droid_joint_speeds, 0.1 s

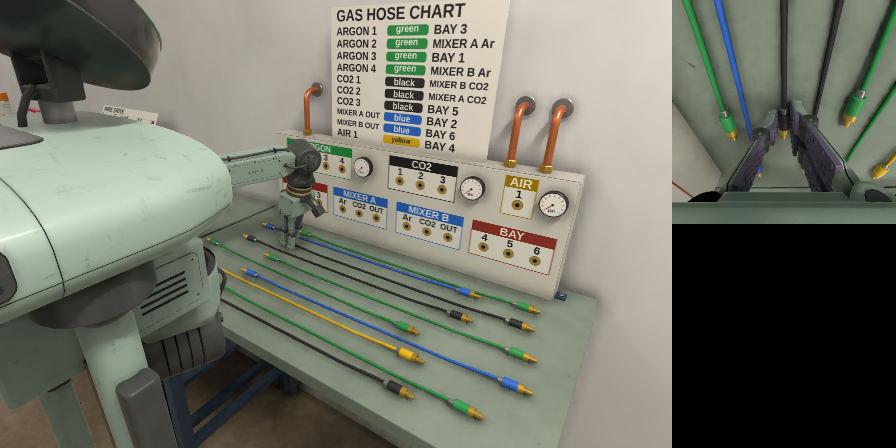R joints -69 103 86 93 -92 -99 -114, 722 248 22, -1 22 -97, -100 -1 1, 15. Torso joints 550. Base. Camera -8 -458 519, 73 55 -41, 60 -80 -1

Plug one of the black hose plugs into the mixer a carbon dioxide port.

[-0.02, 0.16, -0.28, 0.03, -0.07, -0.12, 0.39, 1.00, 0.000, 0.003, 0.002, 0.00]
